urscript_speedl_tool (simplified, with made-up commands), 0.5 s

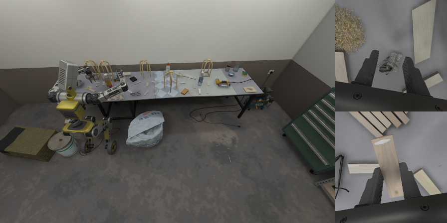R -572 1118 1405, 0 100 0, -88 0 47, 27. L -1027 1160 1535, 0 100 0, 59 0 81, 40. Base. Camera 1220, 1 76 65, 100 -2 0

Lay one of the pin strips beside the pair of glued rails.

right: speedl(in_tool([0.000, 0.002, 0.000, 0.00, 0.00, 0.00]), a=5)
right: rq_move(254)
left: speedl(in_tool([0.002, -0.002, 0.000, 0.00, 0.00, 0.00]), a=5)
left: rq_move(163)
set_base([0.000, 0.000, -0.114])
